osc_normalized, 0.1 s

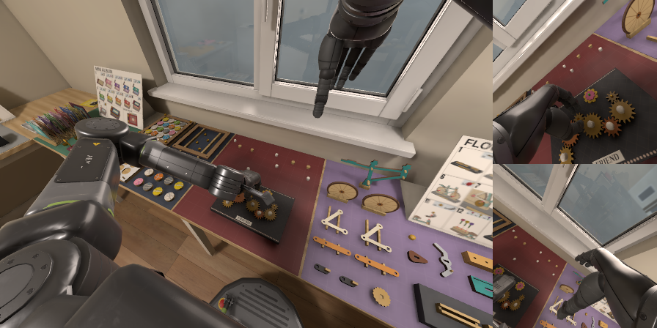R 436 28 432, 0 0 -100, 100 0 0, 96, tips 15 -12 123, 21 106 124, 4 106 125, -13 107 122, -28 104 102. L 399 158 63, 0 0 -100, -100 6 0, 20, tips 15 -30 124, 24 -65 126, 7 -64 125, -10 -40 66, -21 -39 59. Camera 107 34 575, 61 29 -74, 40 -92 -3

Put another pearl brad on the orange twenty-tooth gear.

[0.000, 0.000, 0.000, 0.000, 0.000, 0.000, -1.00, 0.000, 0.000, 0.000, 0.000, 0.000, 0.000, 0.000, 0.000, 0.000, 0.000, 0.000, 0.000, 0.000, 0.000, 0.000, 0.116, 0.060, -0.007, 0.000, 0.000, 0.000, 0.58, 0.000, 0.000, 0.000, 0.000, 0.000, 0.000, 0.000, 0.000, 0.000, 0.000, 0.000, 0.000, 0.000, 0.000, 0.000]
